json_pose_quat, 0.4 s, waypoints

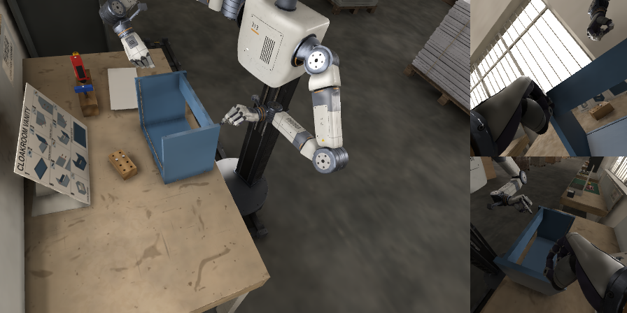R 442 -252 1193, -44 11 -89, 28 96 -2, 0, tips 17 42 103, 19 52 106, 7 44 62, -10 43 56, -22 42 51. L 341 80 1096, 81 -25 -53, -51 14 -85, 0, tips 21 -44 80, 18 -47 124, 6 -43 74, -10 -40 66, -23 -39 59. Base. Camera 965 625 1888, -53 -38 -76, -72 67 16
{"right": {"position": [0.442, -0.252, 1.193], "rotation": [0.232, -0.137, -0.963, -0.025], "gripper": 0.000, "thumb": [0.017, 0.042, 0.103], "index": [0.019, 0.052, 0.106], "middle": [0.007, 0.044, 0.062], "ring": [-0.010, 0.043, 0.056], "little": [-0.022, 0.042, 0.051]}, "left": {"position": [0.341, 0.080, 1.096], "rotation": [0.286, -0.526, 0.699, -0.392], "gripper": 0.000, "thumb": [0.021, -0.044, 0.080], "index": [0.018, -0.047, 0.124], "middle": [0.006, -0.043, 0.074], "ring": [-0.010, -0.040, 0.066], "little": [-0.023, -0.039, 0.059]}, "base": [0.000, 0.000, 0.000]}

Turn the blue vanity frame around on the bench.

{"right": {"position": [0.437, -0.267, 1.191], "rotation": [0.230, -0.137, -0.963, -0.033], "thumb": [0.018, 0.037, 0.104], "index": [0.021, 0.056, 0.107], "middle": [0.007, 0.046, 0.060], "ring": [-0.011, 0.045, 0.053], "little": [-0.022, 0.043, 0.048]}, "left": {"position": [0.336, 0.066, 1.099], "rotation": [0.291, -0.523, 0.700, -0.388], "thumb": [0.022, -0.044, 0.080], "index": [0.018, -0.048, 0.125], "ring": [-0.010, -0.041, 0.066], "little": [-0.022, -0.039, 0.059]}, "base": [-0.002, -0.004, -0.004]}
